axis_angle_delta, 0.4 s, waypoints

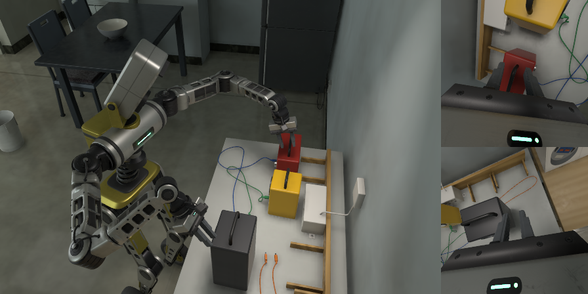R 526 -216 363, 57 8 -82, 15 -99 0, 21. L 520 428 239, 31 1 -95, -90 -32 -29, 41. Base. Camera 890 -724 1274, -39 64 -66, 86 50 -3

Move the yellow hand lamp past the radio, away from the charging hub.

right position: 0.0 0.0 0.0
left position: 4.8 -13.4 2.1; rotation: -0.33 0.83 -0.44 11.0
base: 0.0 0.0 0.0
